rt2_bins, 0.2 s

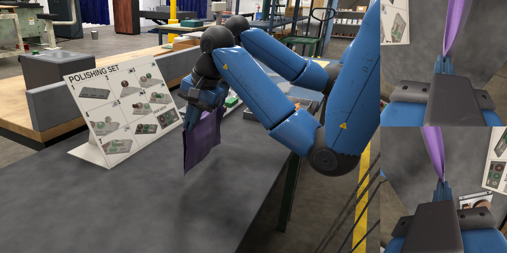R 523 50 179, 13 8 -99, 96 25 14, 3. L 470 249 179, 31 2 -95, -92 -25 -30, 4. Base. Camera 8 771 487, 60 -68 -41, -74 -67 2

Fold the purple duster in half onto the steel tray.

0 157 127 140 121 132 149 251 141 122 140 120 121 147 255 128 128 128
